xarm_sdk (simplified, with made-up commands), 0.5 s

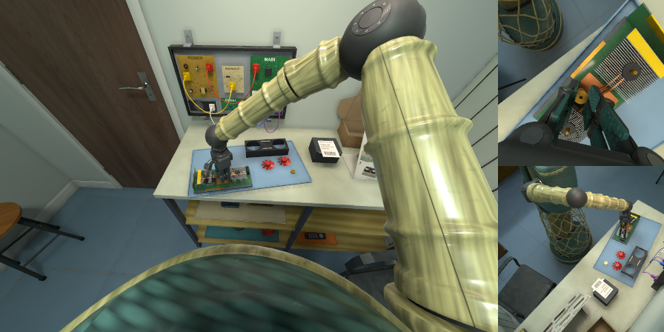R 568 270 70, -1 0 -100, 63 78 0, 20. Camera 126 22 680, 65 18 -74, 27 -96 0
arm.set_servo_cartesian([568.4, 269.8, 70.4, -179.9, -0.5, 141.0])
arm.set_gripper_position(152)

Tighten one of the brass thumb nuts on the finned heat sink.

arm.set_servo_cartesian([568.6, 269.6, 70.4, -179.7, -0.1, 133.7])
arm.set_gripper_position(111)
